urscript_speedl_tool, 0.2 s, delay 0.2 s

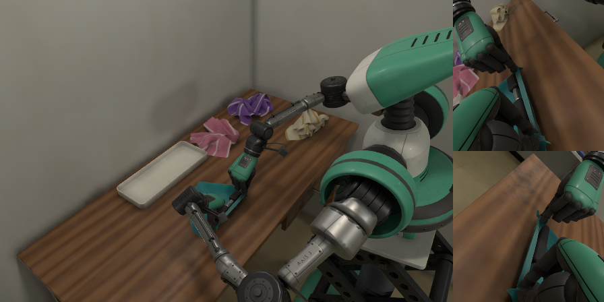R 30 874 874, -3 100 4, -63 1 -77, 0, tips 13 38 125, 17 52 126, 6 45 63, -10 42 56, -22 41 51. L -68 873 738, -4 100 4, -53 1 -85, 0, tips 14 -40 125, 16 -54 126, 6 -45 63, -10 -43 56, -22 -42 51. Base. Camera 1708, -2 62 78, 100 4 0

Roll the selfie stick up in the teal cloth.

speedl(in_tool([-0.050, 0.008, -0.008, 0.03, 0.23, 0.00]), a=5) # right
rq_move(254) # right
set_thumb([0.000, 0.000, 0.000]) # right
set_index([0.000, 0.000, 0.000]) # right
set_middle([0.000, 0.000, 0.000]) # right
set_ring([0.000, 0.000, 0.000]) # right
set_little([0.000, 0.000, 0.000]) # right
speedl(in_tool([-0.054, -0.001, -0.006, -0.01, 0.21, 0.01]), a=5) # left
rq_move(254) # left
set_thumb([0.000, 0.000, 0.000]) # left
set_index([0.000, 0.000, 0.000]) # left
set_middle([0.000, 0.000, 0.000]) # left
set_ring([0.000, 0.000, 0.000]) # left
set_little([0.000, 0.000, 0.000]) # left
set_base([0.000, 0.000, 0.00])
